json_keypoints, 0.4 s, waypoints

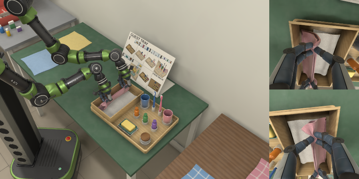R 528 42 94, 0 0 -100, -77 64 1, 0, tips 0 -8 143, 12 9 145, -12 10 145. L 636 172 94, 0 0 -100, 77 -64 0, 1, tips 0 8 143, 12 -11 145, -12 -9 145. Base. Camera 765 -1023 1312, -4 69 -72, 100 6 0
{"right": {"points": [528.5, 41.2, 213.7, 535.9, 35.3, 93.7, 520.3, 48.1, 93.8], "thumb": [0.0, -8.0, 142.9], "index": [11.5, 8.5, 144.6], "middle": [-11.5, 10.0, 145.4]}, "left": {"points": [636.5, 172.0, 214.4, 643.9, 165.5, 94.4, 628.1, 178.6, 94.4], "thumb": [0.0, 7.9, 142.9], "index": [11.5, -10.7, 145.0], "middle": [-11.5, -8.7, 145.2]}, "base": [0.0, 0.0, 0.000]}

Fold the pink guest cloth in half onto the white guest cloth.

{"right": {"points": [540.8, 30.7, 192.9, 548.3, 24.8, 72.8, 532.9, 37.6, 72.9], "thumb": [0.0, 1.3, 137.9], "index": [11.5, 1.2, 141.5], "middle": [-11.5, 0.0, 141.3]}, "left": {"points": [648.2, 161.9, 193.0, 655.7, 155.5, 73.0, 640.3, 168.3, 73.0], "thumb": [0.0, -2.0, 138.1], "index": [11.5, -1.9, 141.3], "middle": [-11.5, -1.6, 141.8]}, "base": [-0.2, 0.3, -0.001]}
